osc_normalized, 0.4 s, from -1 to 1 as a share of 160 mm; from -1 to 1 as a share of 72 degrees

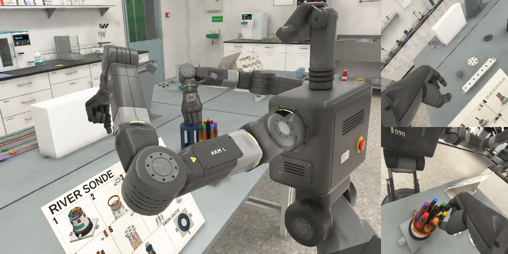R 455 27 207, -15 -11 -98, -70 71 3, 11, tips 15 29 125, 15 65 126, 7 45 68, -10 40 62, -22 40 56. L 383 440 331, 0 0 -100, -100 0 0, 9, tips 15 -30 124, 15 -65 125, 6 -43 74, -10 -40 66, -22 -39 60. Base. Camera -345 830 626, 69 -64 -34, -69 -72 -3

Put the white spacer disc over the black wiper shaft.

[-0.002, -0.002, 0.300, 0.005, -0.006, 0.000, 0.78, 0.000, 0.000, 0.000, 0.000, -0.001, -0.006, -0.002, -0.005, 0.014, 0.000, -0.001, 0.010, -0.003, 0.001, 0.013, 0.000, 0.000, 0.000, 0.000, 0.000, 0.000, 0.80, 0.000, 0.000, 0.000, 0.000, 0.000, 0.000, 0.000, 0.000, 0.000, 0.000, 0.000, 0.000, 0.000, 0.000, 0.000, 0.000, 0.000, 0.000]
